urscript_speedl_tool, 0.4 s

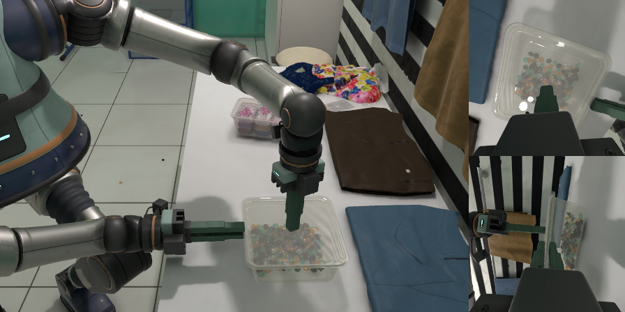R 9 588 600, 100 0 4, 0 100 1, 7. L 109 572 602, 0 100 0, -90 0 -43, 0. Camera 656, 0 57 82, 100 0 0

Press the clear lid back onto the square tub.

speedl(in_tool([0.000, 0.000, 0.000, 0.00, 0.00, 0.00]), a=5) # right
rq_move(241) # right
speedl(in_tool([0.001, -0.001, -0.003, 0.00, 0.00, 0.00]), a=5) # left
rq_move(255) # left
